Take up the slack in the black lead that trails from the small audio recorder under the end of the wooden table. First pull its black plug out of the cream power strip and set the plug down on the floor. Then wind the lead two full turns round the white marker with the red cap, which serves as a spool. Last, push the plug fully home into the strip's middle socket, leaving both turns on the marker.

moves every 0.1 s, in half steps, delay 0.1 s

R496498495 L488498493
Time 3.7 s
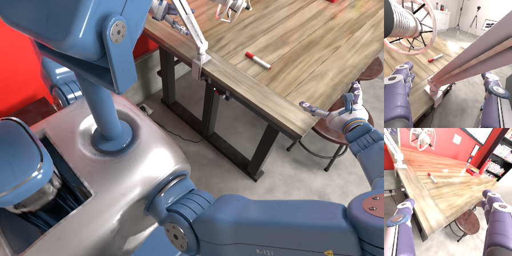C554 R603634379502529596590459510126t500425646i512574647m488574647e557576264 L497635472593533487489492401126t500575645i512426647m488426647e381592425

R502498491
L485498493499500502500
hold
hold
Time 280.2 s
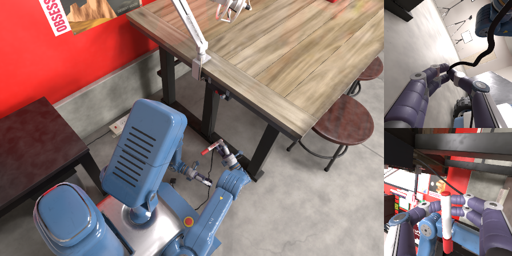C554 R540779431445463575494591541011t500483631i512511630m488510630e541734350 L533838396588509453483413453000t500509646i512494647m488497647e477751420

L500506497
L499512492
L500514487
L500512490
L499508494
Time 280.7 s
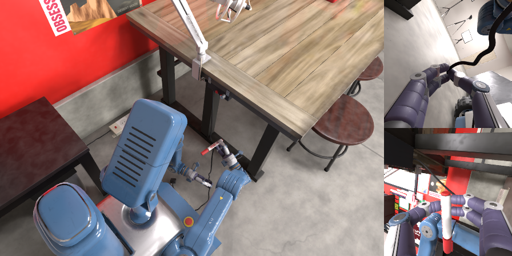C554 R540779431445463575494591541011t500483631i512511630m488510630e541734350 L533840395588509452483413453000t500509646i512494647m488497647e478753419

hold
hold
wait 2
L500500497
L500502497
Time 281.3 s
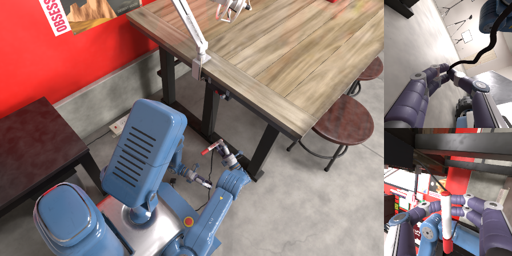C554 R540779431445463575494591541011t500483631i512511630m488510630e541734350 L533841394588509453483413453000t500509646i512494647m488497647e478755419

L500504497
L500502497
L500500497
L500500497
hold
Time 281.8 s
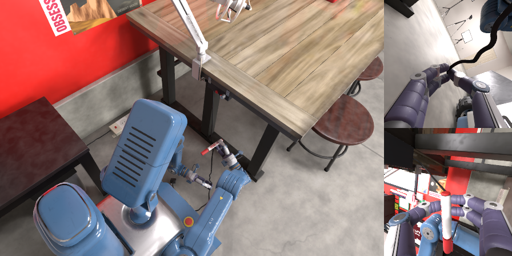C554 R540779431445463575494591541011t500483631i512511630m488510630e541734350 L533842394588509453483413453000t500509646i512494647m488497647e478755419

hold
hold
R497500510 L504494498
R494504521501502498500 L508490499
R491506531502504497500 L511488499497500500500
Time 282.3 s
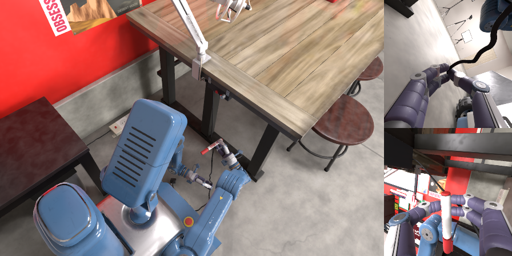C554 R539779433445463575494591541011t500483631i512511630m488510630e541734350 L534842394588509453483413453000t500509646i512494647m488497647e479755418

R492508537502506497500 L514484495496498499500
R493510538505508496500 L523476490493498499500
R495512536509512492500 L528468484490496500500
R497512533511518489500 L522458479486496502500
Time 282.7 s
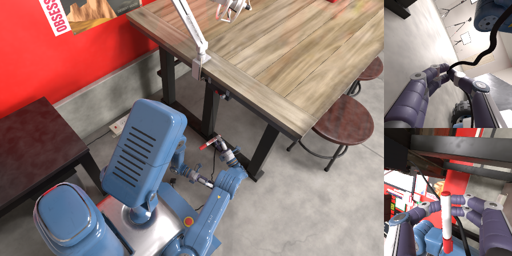C554 R538782442448462576500589545011t500483631i512511630m488510630e538742353 L539837392588506454484411457000t500509646i512494647m488497647e482751414

R500510530514520485500 L511450476484498505500
R498510532513520483500 L500444480482500507500
R501510531512518481500 L493442487482500507500
R500508526508514483500 L492448491487502507500
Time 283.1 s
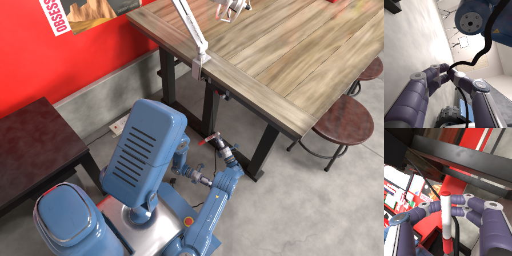C554 R538784448453460579515584552011t500483631i512511630m488510630e537746354 L539827389589505454488406467000t500509646i512494647m488497647e485744410

R500506520505512486500 L494452495488502509500
R499502517504510488500 L494462498489502507500
R499500512503506492500 L496472499492502504500
R499500504501504496500 L497484500
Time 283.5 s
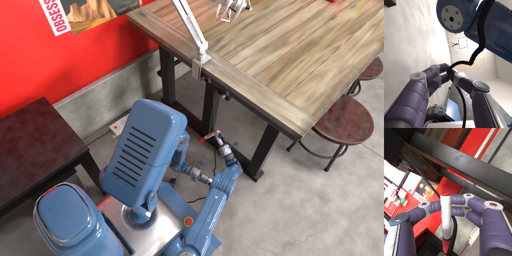C554 R539786453455461580527580554011t500483631i512511630m488510630e536750355 L538818388588506453493403475000t500509646i512494647m488497647e484734408

L498494499
hold
hold
hold
R498498506501502496500 L497480500496502505500
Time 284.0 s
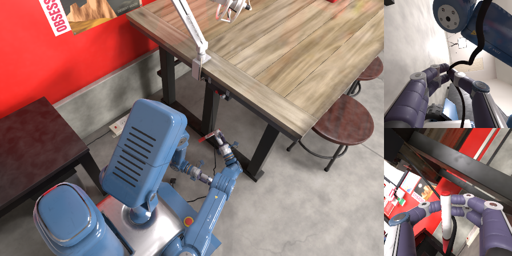C554 R539786454456461581529579554011t500483631i512511630m488510630e536751355 L538817388588505452493403476000t500509646i512494647m488497647e484733408

R502500514503506490500 L493460502494504508500
R504500518504508485500 L492440507491504511500
R507500521503508482500 L493428509487506513500
R507496521502508481500 L492414514486508515500
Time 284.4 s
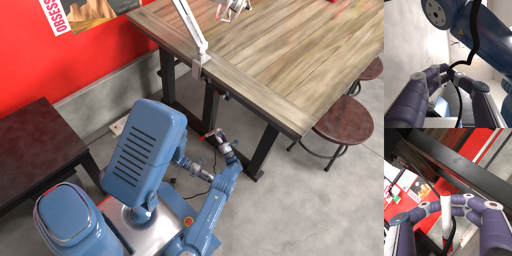C554 R540786457456463582537576554011t500483631i512511630m488510630e536753355 L537808389586508450499402482000t500509646i512494647m488497647e481724408

R508496519499508482500 L489406517488510516500
R506496515498508480500 L488402521491510515500
R507494511496506482500 L488400526492510517500
R507492508495504484500 L484404531492512517500
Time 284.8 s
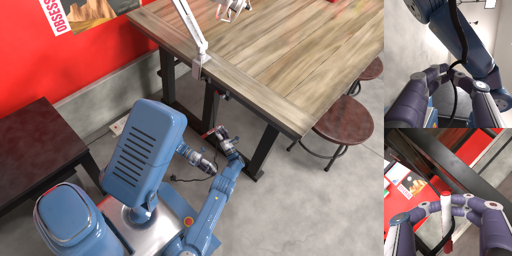C554 R542786462456470585551569551011t500483631i512511630m488510630e536754355 L534786394581514443511401491000t500509646i512494647m488497647e466701406

R509492505494502485500 L480404535492512517500
R509494502493500487500 L478408541493512515500
R507492498491498485500 L476408547495512516500
R506492495490498487500 L472416552497512518500
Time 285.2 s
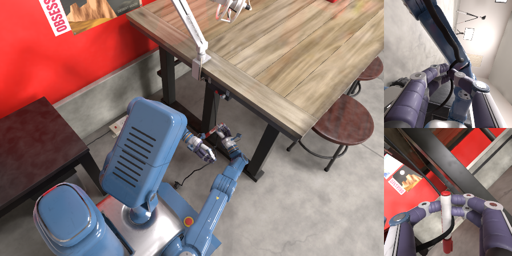C554 R544786464453478586557566548011t500483631i512511630m488510630e537752354 L530769401574519436520402494000t500509646i512494647m488497647e452692406

R507490491489496489500 L468418554498512516500
R507490485485496491500 L466426557498514516500
R506490482483494492500 L461430563501516516500
R506488476481492495500 L455440569503516515500
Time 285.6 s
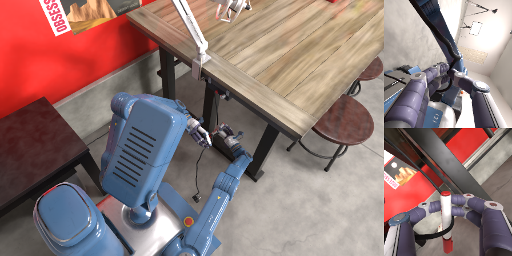C554 R546784462450490586562566543011t500483631i512511630m488510630e538746353 L523753413565527429531405493000t500509646i512494647m488497647e436688409

R506488469478490496500 L452450572503516515500
R503484464474486498500 L450462575505516514500
R501484460473484502500 L448476576507516511500
R499486462476486504500 L453490567509514507500
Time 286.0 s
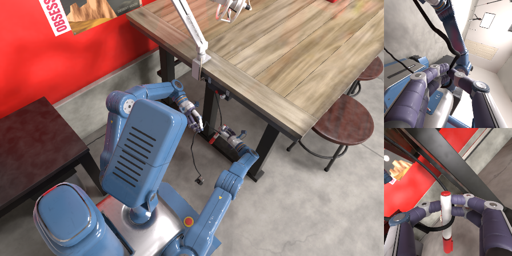C554 R548783456443506582560572536011t500483631i512511630m488510630e540737351 L512743429554535423540409486000t500509646i512494647m488497647e430691415

R497488468481488505500 L464502550509512505500
R495488471482490507500 L472508536508510503500
R496490476486492505500 L482508524506506502500
L490504513503504500500
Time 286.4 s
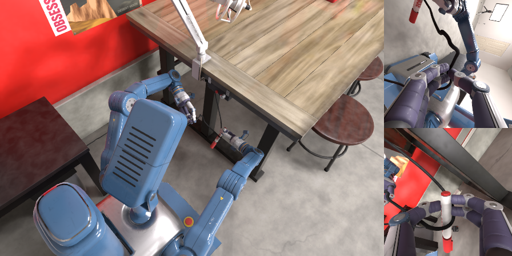C554 R547781449437515576554579530011t500483631i512511630m488510630e541731348 L505744440546542422541412477000t500509646i512494647m488497647e430696421

R496498495499498502500
hold
hold
hold
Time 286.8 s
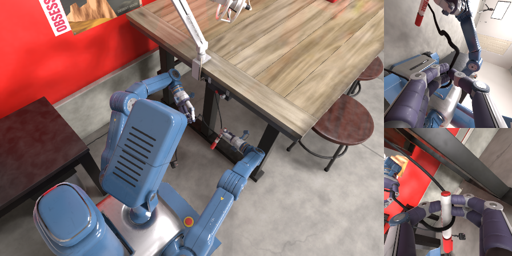C554 R547780449435515575553580529011t500483631i512511630m488510630e542730348 L504745441545542421541412476000t500509646i512494647m488497647e431698422

hold
R498496496
hold
hold
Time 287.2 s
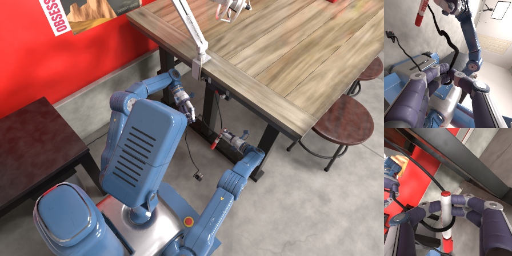C554 R547780449435515575553580529011t500483631i512511630m488510630e542730348 L504745441545542421541412476000t500509646i512494647m488497647e431698422

R497498498500498500500
hold
hold
hold
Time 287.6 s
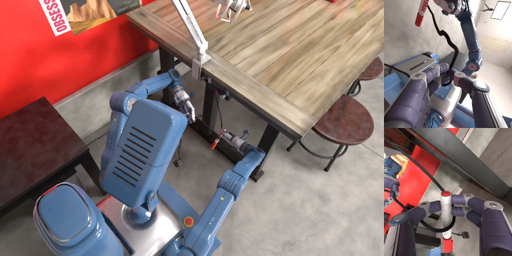C554 R547780449435515574552580530011t500483631i512511630m488510630e542730348 L504745441545542421541412476000t500509646i512494647m488497647e431698422

hold
hold
hold
hold
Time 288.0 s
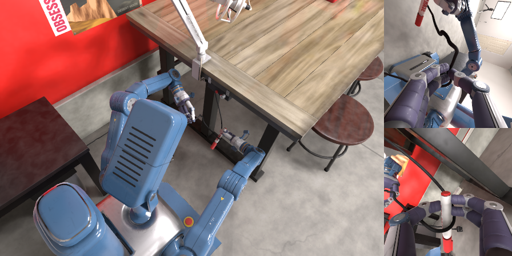C554 R547780449435515574552580530011t500483631i512511630m488510630e542730348 L504745441545542421541412476000t500509646i512494647m488497647e431698422

hold
hold
hold
hold
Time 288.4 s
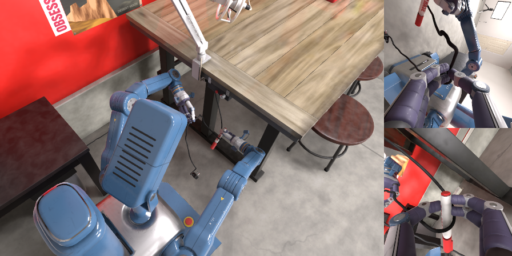C554 R547780449435515574552580530011t500483631i512511630m488510630e542730348 L504745441545542421541412476000t500509646i512494647m488497647e431698422

hold
hold
hold
hold
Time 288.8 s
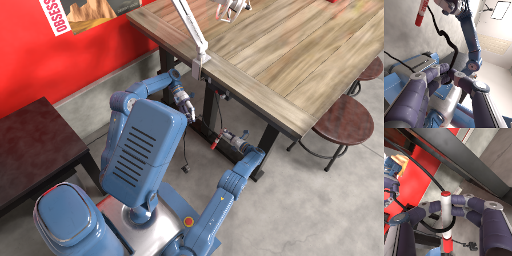C554 R547780449435515574552580530011t500483631i512511630m488510630e542730348 L504745441545542421541412476000t500509646i512494647m488497647e431698422

hold
hold
hold
hold
